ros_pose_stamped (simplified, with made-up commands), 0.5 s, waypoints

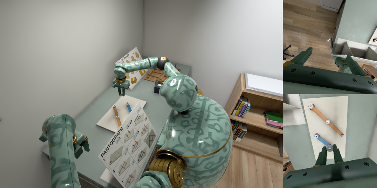R 571 -241 207, 4 0 -100, 99 15 4, 20. L 417 343 345, 0 0 -100, 0 -100 0, 110. Base. Camera 58 518 937, 33 -71 -63, -90 -43 1
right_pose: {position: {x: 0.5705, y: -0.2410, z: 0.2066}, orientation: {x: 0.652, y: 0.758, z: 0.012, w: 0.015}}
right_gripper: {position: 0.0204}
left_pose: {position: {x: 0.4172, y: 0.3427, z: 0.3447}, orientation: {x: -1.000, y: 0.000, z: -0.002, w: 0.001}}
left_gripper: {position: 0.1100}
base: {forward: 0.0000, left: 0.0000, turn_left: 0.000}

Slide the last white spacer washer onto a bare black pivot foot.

right_pose: {position: {x: 0.6408, y: -0.2384, z: 0.0924}, orientation: {x: 0.651, y: 0.757, z: 0.037, w: 0.036}}
right_gripper: {position: 0.0000}
left_pose: {position: {x: 0.4171, y: 0.3427, z: 0.3447}, orientation: {x: -1.000, y: 0.000, z: -0.002, w: 0.000}}
base: {forward: -0.0001, left: 0.0001, turn_left: 0.000}
